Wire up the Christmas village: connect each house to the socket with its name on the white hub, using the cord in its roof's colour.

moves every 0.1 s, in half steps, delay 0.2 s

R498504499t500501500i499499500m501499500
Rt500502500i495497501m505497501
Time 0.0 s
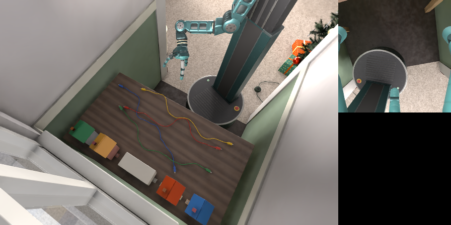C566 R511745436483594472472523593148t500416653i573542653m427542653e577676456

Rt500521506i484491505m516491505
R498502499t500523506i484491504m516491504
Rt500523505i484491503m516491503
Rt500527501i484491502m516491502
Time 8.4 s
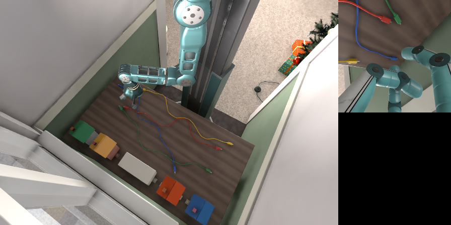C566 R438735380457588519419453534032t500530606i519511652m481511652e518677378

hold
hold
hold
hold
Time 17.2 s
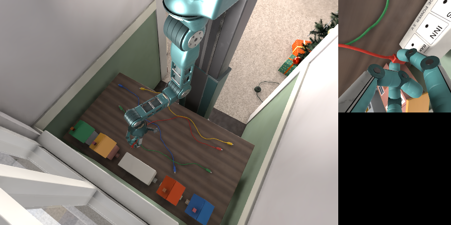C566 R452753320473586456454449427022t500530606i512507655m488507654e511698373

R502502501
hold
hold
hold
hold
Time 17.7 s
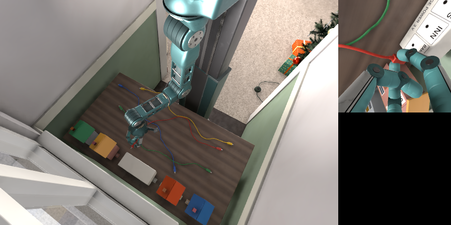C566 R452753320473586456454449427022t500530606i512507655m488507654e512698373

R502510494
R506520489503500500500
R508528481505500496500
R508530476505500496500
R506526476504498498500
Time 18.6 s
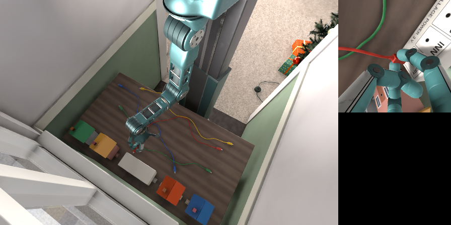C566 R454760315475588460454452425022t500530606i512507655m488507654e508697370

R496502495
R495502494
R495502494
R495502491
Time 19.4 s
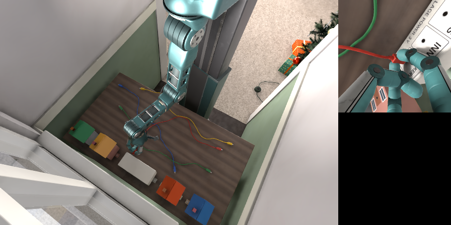C566 R452760312475588460454453425021t500530606i511507654m488507654e505697367

R488502480i496497496m505497496
Ri495497496m507496495
Ri493496495m508495494
R491502488t500499498i490494495m511494495
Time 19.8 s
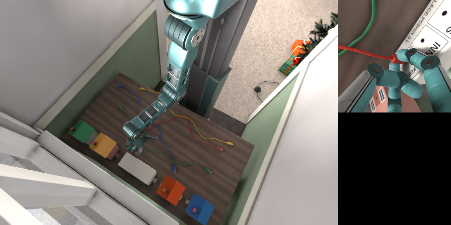C566 R452760311476589461453454424021t500530606i511507654m488507654e504697366

R493502492t500499497i489493495
Ri490494497m509495498
hold
R492502491
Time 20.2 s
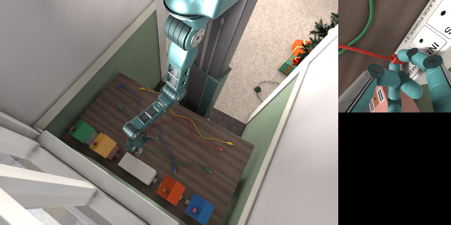C566 R452760311476589461453454425021t500529604i512507653m489506652e504697366

hold
hold
R487502485
R484502478
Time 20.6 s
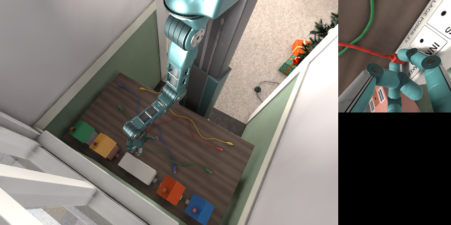C566 R452760311476589461453454425021t500529603i512507654m489506654e504697366

R482502474
R481502472
R480502474
R481502475
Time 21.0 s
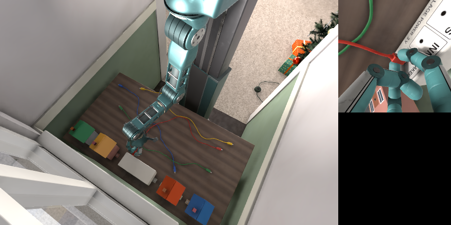C566 R452760310476589461453455424020t500529603i512507654m490506654e503697365

R487500485i495497497m502499498
R492500494i492495496m503498498
R494500495t500500501i489493494m504498497
Rt500500502i486492492m506496496
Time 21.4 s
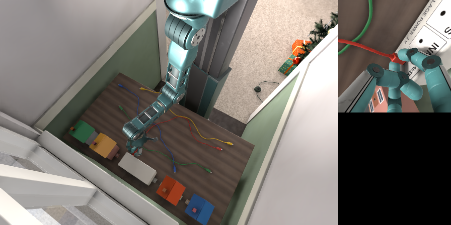C566 R452760310476589461453454424021t500529603i513507654m489506653e503697365

Rm508495495
Rt500501502i486492492m511494494
Ri498499499m501499499
Rt500500498i506504499m494504499
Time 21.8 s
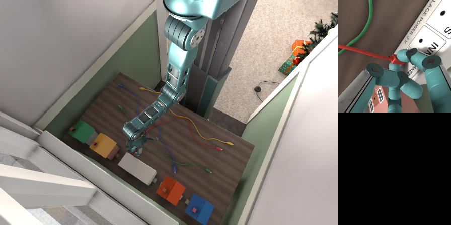C566 R452760310476589461453454425021t500529605i511507653m488507653e504697366

hold
Ri506504499m494504499
Ri507504500m493504500
Ri503502501m497502501
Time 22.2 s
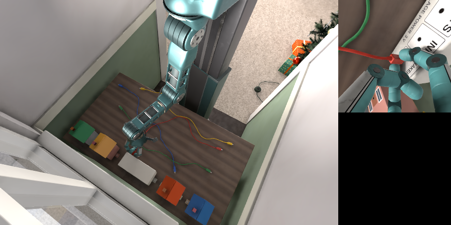C566 R451760310475588460454453425028t500529604i516509652m484509652e504697366

Rt500500501i501500501m499500501
Rt500500502
hold
Rt500500502m501499500
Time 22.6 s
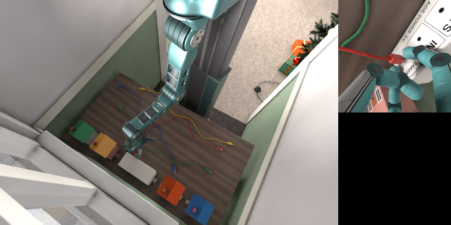C566 R451760310475588460454453425034t500529604i520511653m480512652e504697366

hold
hold
R505504509503500500500
R509506517505500496500
R511508521506500495500
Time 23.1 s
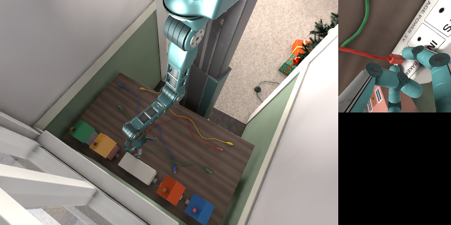C566 R451760310475588460454453425033t500529606i519511653m481511652e504697366

R508506519505500496500
R506506512504500498500
hold
hold
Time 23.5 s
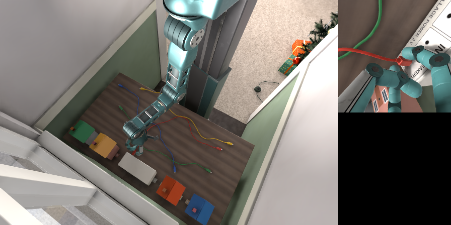C566 R453761313477590463453457423032t500529606i519511653m481511652e505697367

hold
Ri493496500m507496501
Ri493496501
hold
Ri492495499m508496499
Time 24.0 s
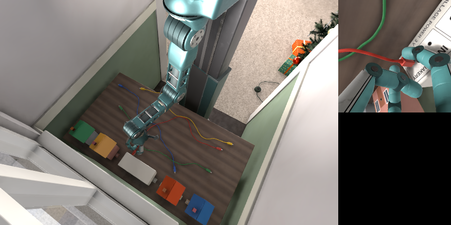C566 R453761314478591464453458423031t500529606i518511653m482510653e505697367

Ri493496498
Ri491495497m508495497
Ri490494496m510494496
Ri489494496m511494495
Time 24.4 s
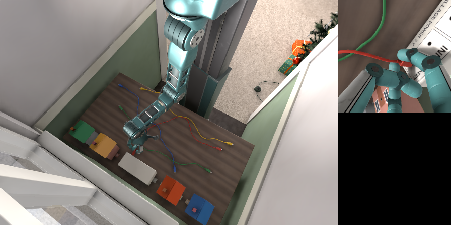C566 R453761314478591464453458423021t500529606i512507654m488507654e505697367

Ri488493494m512493494
Rt500500499i486492493m513492493
Rt500500498i486492492m514492492
hold
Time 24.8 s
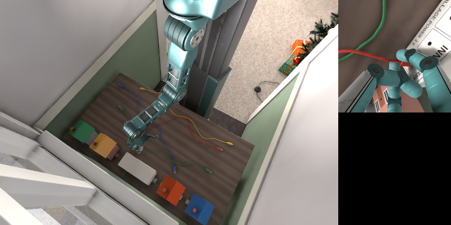C566 R453761314478591464453458423019t500529605i510506655m490506654e505697367

hold
R500502497
R498502493
R496502489
R493500487t500500502i496498497m503498498
R491500483i494497496m505497497
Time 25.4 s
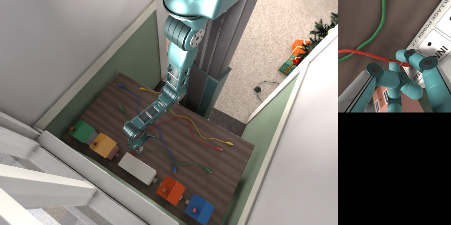C566 R453761314478591465452458423018t500529604i510506654m490506654e505697367

R488500480t500500498i493496495m507496495
R486500476i490494494m510494494
R482498474i487492492m512493493
R482498474m513493493
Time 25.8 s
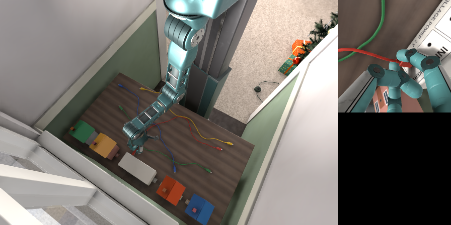C566 R453762313478591466452459422019t500529604i511506654m490506653e504697366

R484498478
R491498485
R496498495
R497498498
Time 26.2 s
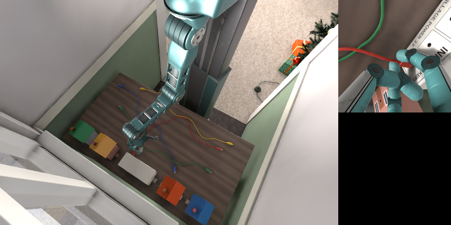C566 R453762313479592466452460422018t500529603i511506653m491505653e503697365

hold
Rt500500503i494496499m503498500
Rt500499500i491495497m504498499
R495500494i491495497m506496498
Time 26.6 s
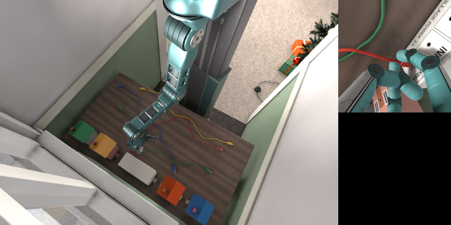C566 R453761313478591465452458423018t500529603i511506653m491505653e505697366

R491502488i488493495m509495496
R489502484i487492493m511493495
R488500480i486492492m513492493
R484498478
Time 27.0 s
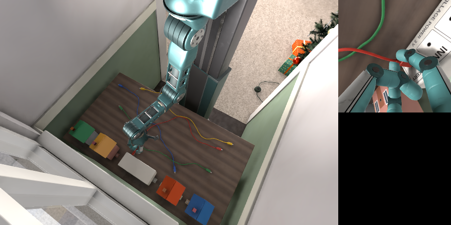C566 R453761314478591465452459422018t500528603i510506655m490506654e504697366

R482498474
R481498470t500501502i496498496m503498497
R479498468t500501503
R481500470t500501502i495497496m503498497
